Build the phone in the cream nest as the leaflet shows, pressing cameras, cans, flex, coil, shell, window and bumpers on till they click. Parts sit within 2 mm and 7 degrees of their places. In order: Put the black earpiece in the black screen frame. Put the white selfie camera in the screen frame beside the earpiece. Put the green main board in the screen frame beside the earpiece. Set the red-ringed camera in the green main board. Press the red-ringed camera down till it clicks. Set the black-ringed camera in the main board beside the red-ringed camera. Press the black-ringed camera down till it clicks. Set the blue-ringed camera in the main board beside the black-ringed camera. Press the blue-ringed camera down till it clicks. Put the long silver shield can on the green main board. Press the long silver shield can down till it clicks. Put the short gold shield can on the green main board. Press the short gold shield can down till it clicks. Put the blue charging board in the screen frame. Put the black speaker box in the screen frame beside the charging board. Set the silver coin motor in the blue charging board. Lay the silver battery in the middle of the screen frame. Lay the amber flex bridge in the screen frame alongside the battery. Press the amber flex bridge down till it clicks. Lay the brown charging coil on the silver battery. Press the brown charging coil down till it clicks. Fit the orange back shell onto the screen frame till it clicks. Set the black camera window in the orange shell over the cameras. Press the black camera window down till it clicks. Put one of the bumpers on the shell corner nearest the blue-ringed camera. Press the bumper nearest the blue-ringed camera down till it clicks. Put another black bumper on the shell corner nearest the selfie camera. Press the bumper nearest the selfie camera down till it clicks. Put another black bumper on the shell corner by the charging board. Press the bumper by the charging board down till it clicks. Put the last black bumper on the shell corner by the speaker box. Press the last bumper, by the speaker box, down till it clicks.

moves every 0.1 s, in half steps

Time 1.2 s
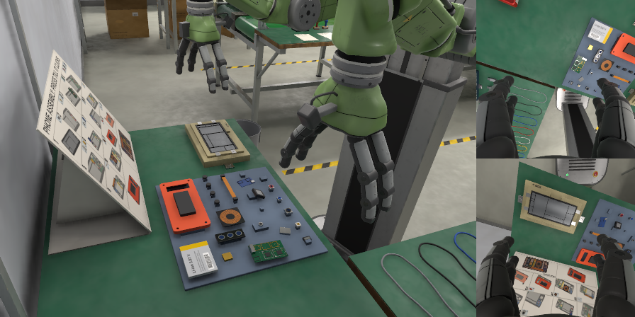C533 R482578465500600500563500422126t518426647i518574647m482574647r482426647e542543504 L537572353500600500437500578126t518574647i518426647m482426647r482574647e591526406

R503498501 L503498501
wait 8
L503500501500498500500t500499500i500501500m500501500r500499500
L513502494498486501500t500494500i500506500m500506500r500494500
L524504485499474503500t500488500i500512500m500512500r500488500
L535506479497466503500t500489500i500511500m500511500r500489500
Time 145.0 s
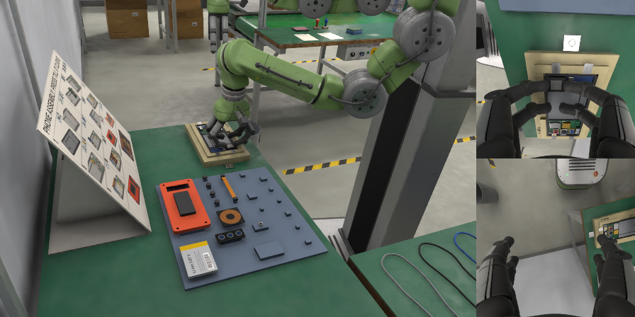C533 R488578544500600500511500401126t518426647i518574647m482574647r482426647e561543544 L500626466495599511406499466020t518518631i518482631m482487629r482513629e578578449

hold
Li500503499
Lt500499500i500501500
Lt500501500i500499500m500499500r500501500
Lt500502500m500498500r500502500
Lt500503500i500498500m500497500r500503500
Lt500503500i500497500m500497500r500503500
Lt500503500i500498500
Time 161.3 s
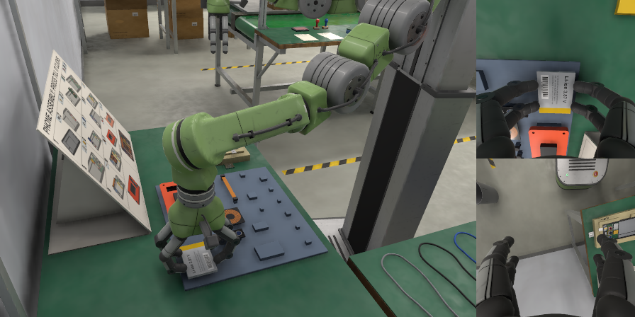C533 R488578544500600500511500401126t518426647i518574647m482574647r482426647e561543544 L488629364500600500406500465048t518532631i518468632m482468631r482532631e550558410

hold
Lt500497499i500505499m500505499r500496499
Lt500496498i500505498m500505498r500495498
Lt500495498i500506498m500506498r500494498
Li500507498m500507498r500493498
Li500508497m500508497r500492497
L503498503
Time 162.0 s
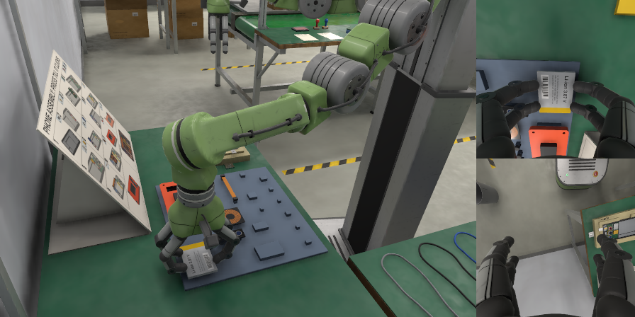C533 R488578544500600500511500401126t518426647i518574647m482574647r482426647e561543544 L488629364500600500406500465046t518532631i518469631m482469631r482531631e549558410

L502488506
L502476512
L503468533
L506470559
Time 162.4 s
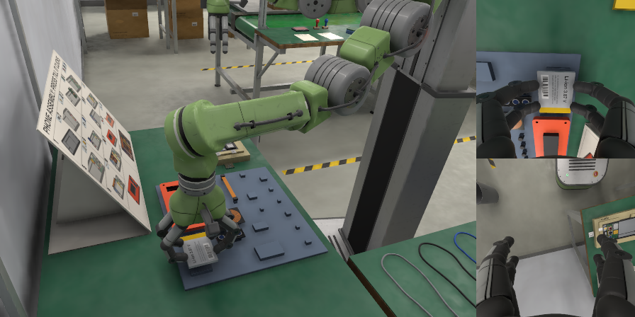C533 R488578544500600500511500401126t518426647i518574647m482574647r482426647e561543544 L488625369500600500406500465046t518532631i518469631m482469631r482531631e551559412

L507472587499502498500
L508476603501502496500
L509480611501500496500
L508484614501500496500
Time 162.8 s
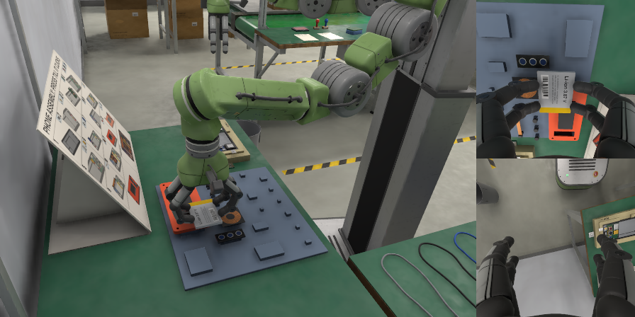C533 R488578544500600500511500401126t518426647i518574647m482574647r482426647e561543544 L489620390501600499406501466046t518532631i518469631m482469631r482531631e556565424

L508488616501500496500
L508490616
L508492616502500495500
L508492616502500495500
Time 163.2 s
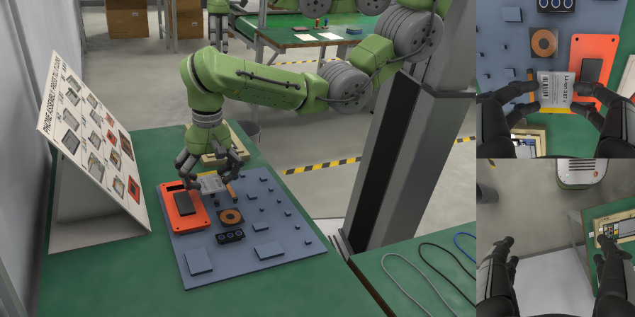C533 R488578544500600500511500401126t518426647i518574647m482574647r482426647e561543544 L491618413504600499406503466046t518532631i518469631m482469631r482531631e561569434

L509494618
L509496618501500496500
L508500616
L508500616501500496500
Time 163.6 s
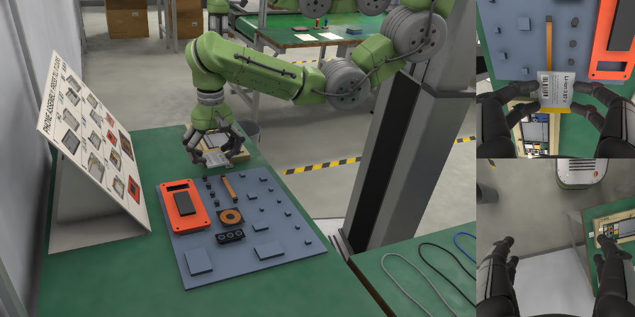C533 R488578544500600500511500401126t518426647i518574647m482574647r482426647e561543544 L492618437506600499406505466046t518532631i518469631m482469631r482531631e563570443

L510502615
L509504611503500497500
L507508606503500497500
L506508597
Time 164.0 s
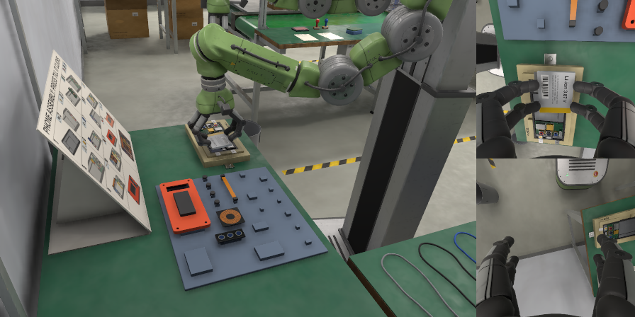C533 R488578544500600500511500401126t518426647i518574647m482574647r482426647e561543544 L493620460509600499406508466046t518532631i518469631m482469631r482531631e563571450

L507512582501500497500
L508514565
L506518540
L503516522
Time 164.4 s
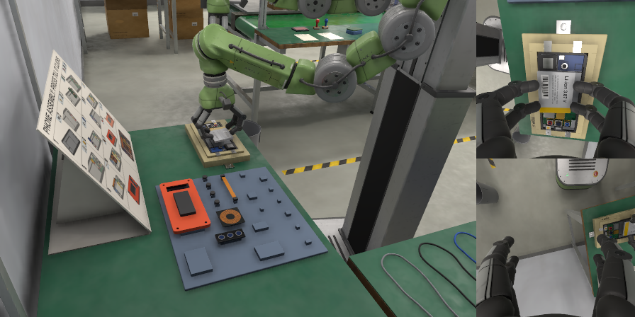C533 R488578544500600500511500401126t518426647i518574647m482574647r482426647e561543544 L494623472510600499406509466046t518532631i518469631m482469631r482531631e562571455

L503510509
hold
hold
L501498497
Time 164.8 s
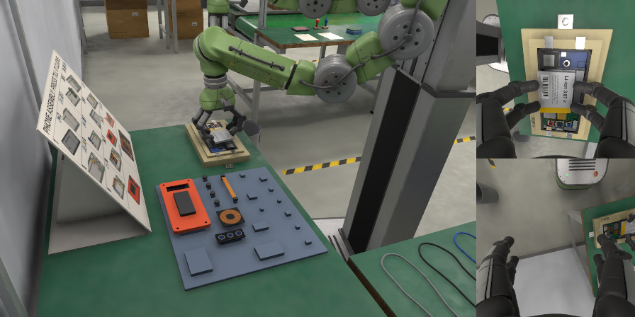C533 R488578544500600500511500401126t518426647i518574647m482574647r482426647e561543544 L494624473510600500406509466046t518532631i518469631m482469631r482531631e562572455

hold
hold
hold
L501498497
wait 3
L502502499
L502506499499500498500
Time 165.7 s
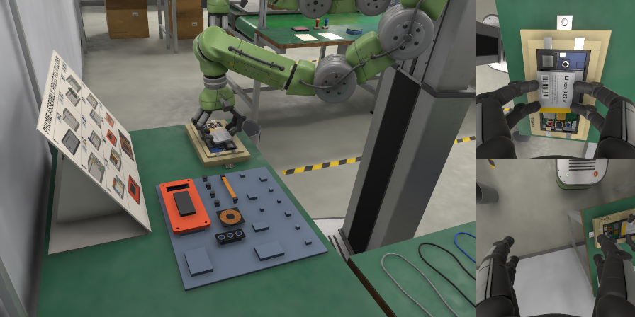C533 R488578544500600500511500401126t518426647i518574647m482574647r482426647e561543544 L494624473510600500406509466046t518532631i518469631m482469631r482531631e562572455

L502508499
L502506499
L502502499
hold
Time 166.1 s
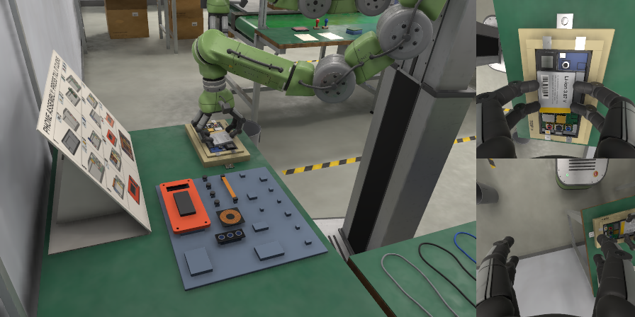C533 R488578544500600500511500401126t518426647i518574647m482574647r482426647e561543544 L494626473511599499407510466046t518532631i518469631m482469631r482531631e562572455

L500498500t500494498i500507498m500508498r500491496
L498500501501500502500
L498502501500500506500
L502502499500500513500
L506502498499500515500
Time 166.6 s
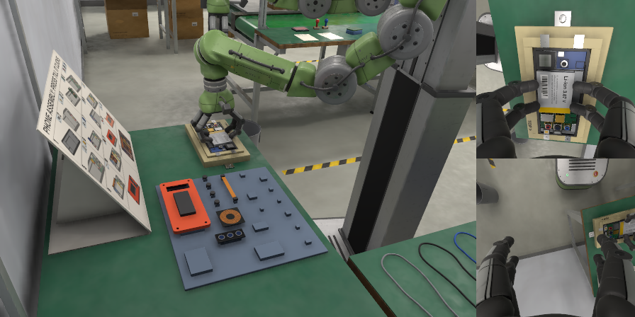C533 R488578544500600500511500401126t518426647i518574647m482574647r482426647e561543544 L493626473506600499406506466046t518531631i518469632m482468632r482530631e564573455

L506502500500500513500
L504502501501500508500
hold
L504500499
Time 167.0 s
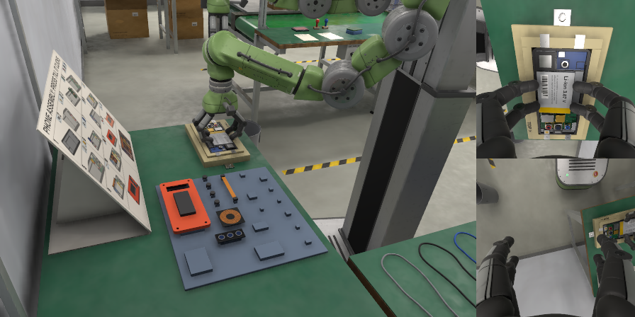C533 R488578544500600500511500401126t518426647i518574647m482574647r482426647e560543544 L493626473500600499406500466046t518531631i518469632m482469632r482530631e568575454

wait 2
Lt500497499i500504499m500505499r500496499
Lt500499500i500501500m500501500r500499500
L502496499t500501502i500499502m500499502r500501500
L502490499
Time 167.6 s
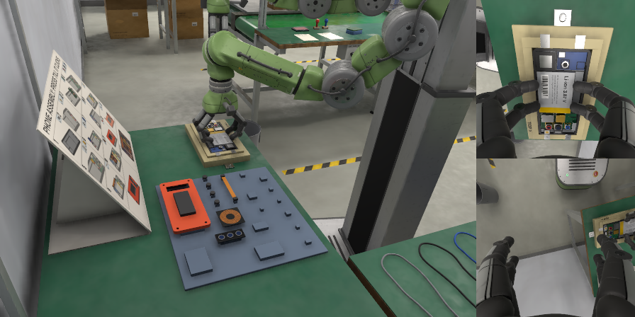C533 R488578544500600500511500401126t518426647i518574647m482574647r482426647e561543544 L494626473500600500406500466047t518531632i518469632m482469632r482531631e568575454

L502484499t500501501i500499501
L502482499i500500499m500500499r500503502
L502486499t500501500i500499499m500499499
hold
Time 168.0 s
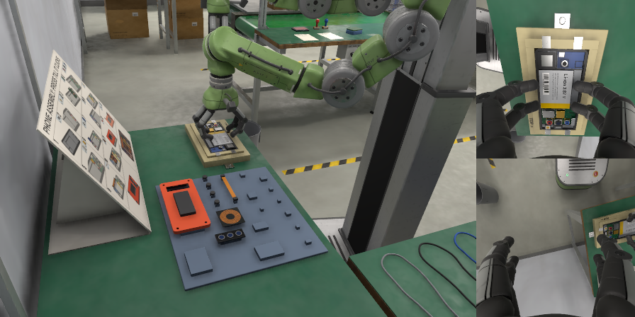C533 R488578544500600500511500401126t518426647i518574647m482574647r482426647e561543544 L494623473500600499406500466049t518532633i518468633m482468633r482533632e567574454

hold
hold
L501488491t500494498i500505498m500505498r500494498
L503480478t500489498i500511498m500511498r500489498
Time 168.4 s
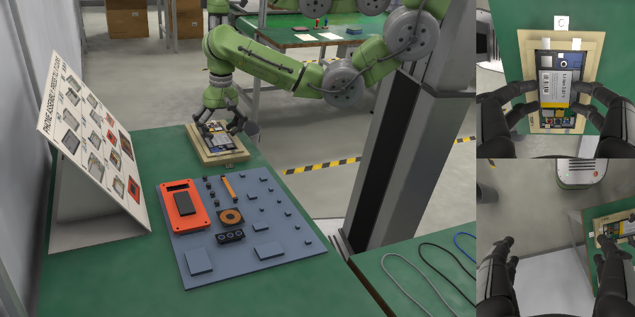C533 R488578544500600500511500401126t518426647i518574647m482574647r482426647e561543544 L494622472500600500406500466044t518529632i518469632m482469632r482530632e567574454

L504480456t500490498i500511498m500511498r500489498
L505486435503500501500t500491499i500511499m500511499r500490499
L506488413504500501500t500490500i500511500m500511500r500489500
L509492399t500500499i500502499m500502499r500498499
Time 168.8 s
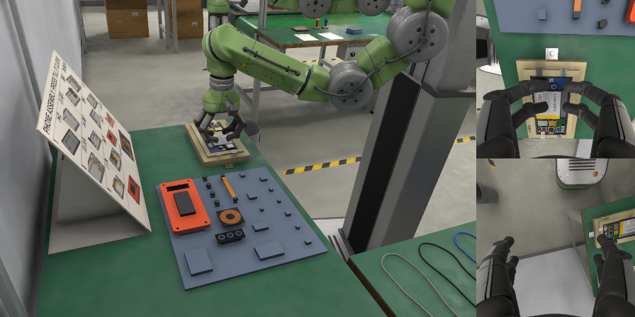C533 R488578544500600500511500401126t518426647i518574647m482574647r482426647e561543544 L494619457499600502406500466017t518516631i518483631m482483631r482517631e569574450

L514498394503500501500t500505500i500501500m500501500r500499500
L515502391503500501500t500501500i500504500m500504500r500496500
L519506392503500501500t500496501i500504501
L522508393503500501500t500494500
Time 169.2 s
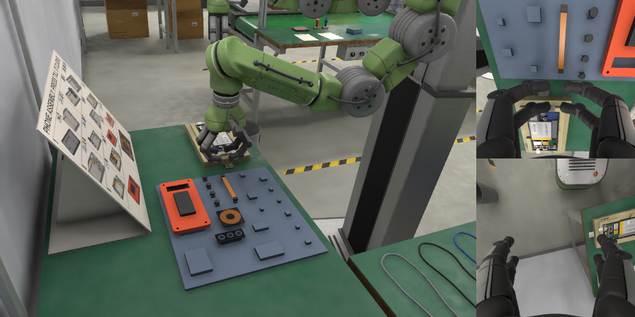C533 R488578544500600500511500401126t518426647i518574647m482574647r482426647e560543544 L498620435498600505406500466016t518517631i518486631m482486631r482514631e573575443

L525512400t500498500m500501500r500499500
Re498498501 L524514411501500502500t500498499i500505498m500504498r500496498e507510478
L521516427t500499500i500501500m500500501r500499500
L518518443500500500500t500499500i500502499m500502500r500498500
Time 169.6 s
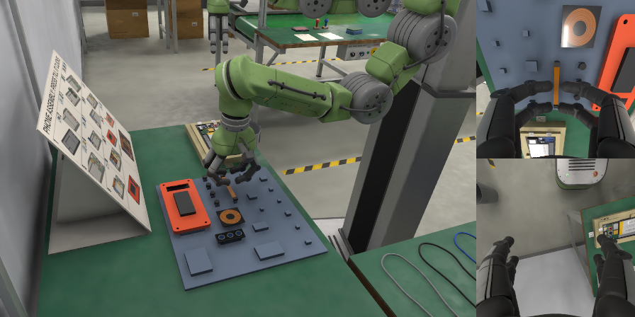C533 R488578544500600500511500401126t518426647i518574647m482574647r482426647e561543544 L502623418497600506406500466011t518515630i518488630m482488630r482512630e575576439

L512518462500500500500t500498501i500498501m500498501r500502501
L507518478t500498500m500499500
L504510492t500499500
hold
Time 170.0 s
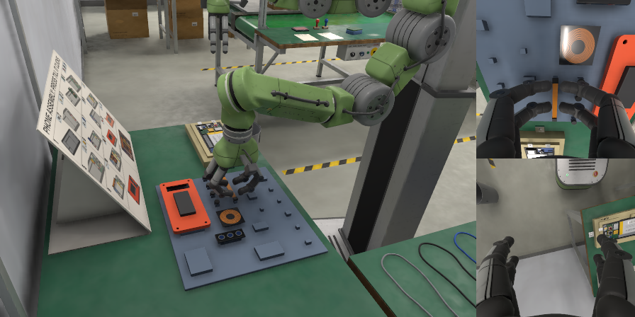C533 R488578544500600500511500401126t518426647i518574647m482574647r482426647e561543544 L504626413498600507406500466010t518513631i518487631m482487631r482513631e576577437

L503498501
hold
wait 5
L503506501e503488501
L503512503e503490501
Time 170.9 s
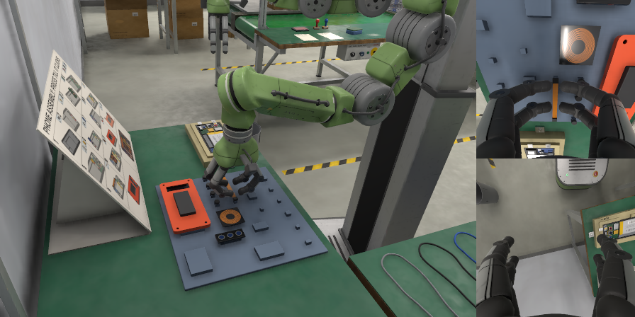C533 R488578544500600500511500401126t518426647i518574647m482574647r482426647e561543544 L504627413498600506406500466011t518513631i518487631m482487631r482513631e576576438

L503512503e502496499
L503508501e500504500
L500504500
hold
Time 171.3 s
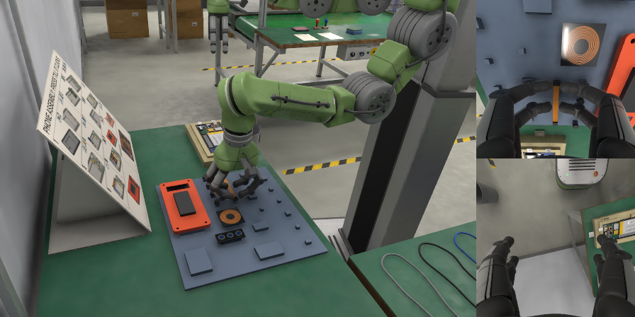C533 R488578544500600500511500401126t518426647i518574647m482574647r482426647e561543544 L504629414498600506406500466011t518513631i518487631m482487631r482513631e577576438

L502500499
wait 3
Lt500495500i500505500m500505500r500495500
hold
Lt500495500i500506500m500505500r500495500
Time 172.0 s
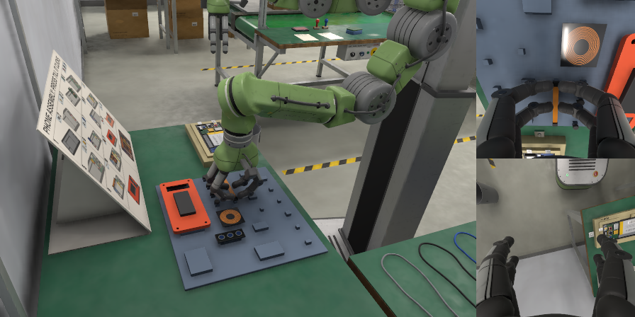C533 R488578544500600500511500401126t518426647i518574647m482574647r482426647e561543544 L504629414497600506406500466006t518511631i518489631m482489631r482511631e577576438

Lt500501500i500501499m500505500r500495500
Lt500500499i500502499m500502500r500497500
Lt500498498i500505497m500502498r500498498
Li500504498
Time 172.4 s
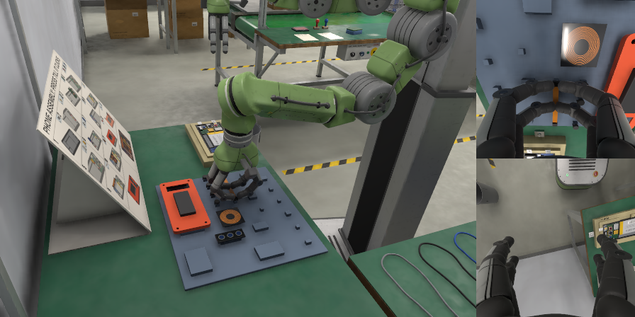C533 R488578544500600500511500401126t518426647i518574647m482574647r482426647e561543544 L504629414497600506406500466004t518510631i518490631m482493630r482507630e577576438

Lt500497498i500505498m500502498r500498498
Lm500502499
hold
hold
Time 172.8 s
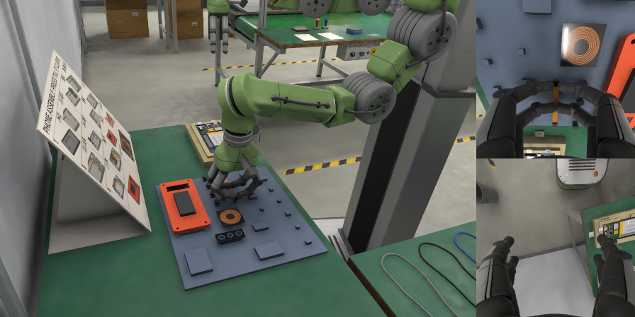C533 R488578544500600500511500401126t518426647i518574647m482574647r482426647e561543544 L504629414497600506406500466004t518510631i518490631m482494630r482507630e577576438

L501490504
L499480509
L494474525
L486474545
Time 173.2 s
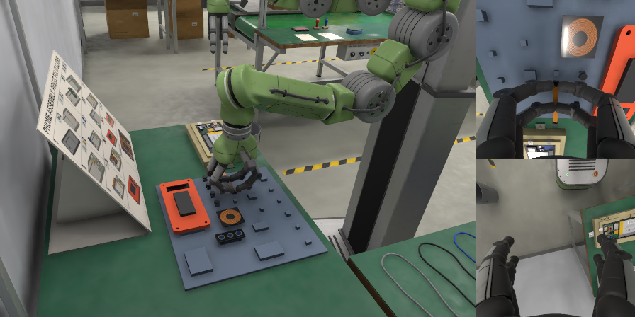C533 R488578544500600500511500401126t518426647i518574647m482574647r482426647e561543544 L503625417497600506406500466004t518510631i518490632m482494630r482507630e576575438

L481476566
L476480583
L473484592
L471488599
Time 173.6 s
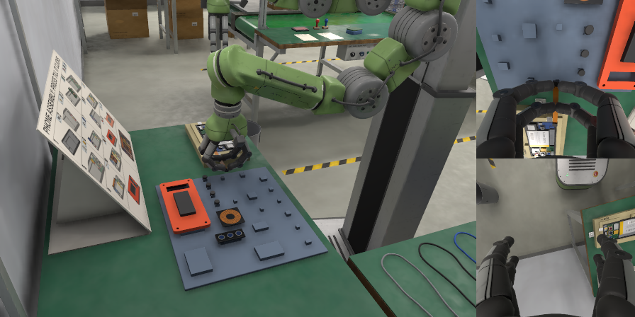C533 R488578544500600500511500401126t518426647i518574647m482574647r482426647e561543544 L498622432498600506406500466004t518510631i518490632m482494630r482507630e574575442

L471492599
L472496597
L476500589
L479502579
